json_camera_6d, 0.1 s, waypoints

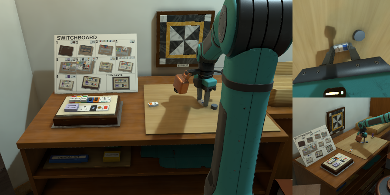R 255 16 1094, 1 89 46, 36 42 -83, 42. Camera 1318, -1 -89 -46
{"arm": {"position": [0.255, 0.016, 1.094], "rotation": [0.932, -0.177, 0.317, 0.363, 0.420, -0.831], "gripper": 0.042}}

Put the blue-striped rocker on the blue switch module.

{"arm": {"position": [0.250, -0.002, 1.085], "rotation": [0.937, -0.173, 0.305, 0.350, 0.426, -0.834], "gripper": 0.032}}
